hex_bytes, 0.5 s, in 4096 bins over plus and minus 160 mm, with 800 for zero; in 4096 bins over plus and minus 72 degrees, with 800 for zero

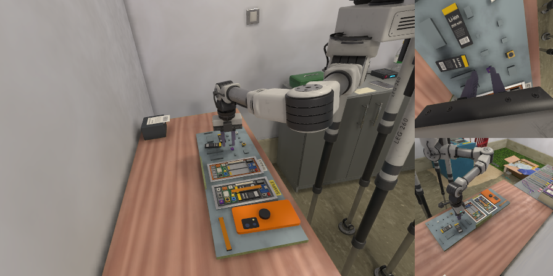R 35 493 740, 0 100 -1, 100 0 -2, 28. Base. Camera 544, -6 53 85, 99 11 0

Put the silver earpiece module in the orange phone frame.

D699B77F97FC8048CBBED800800800
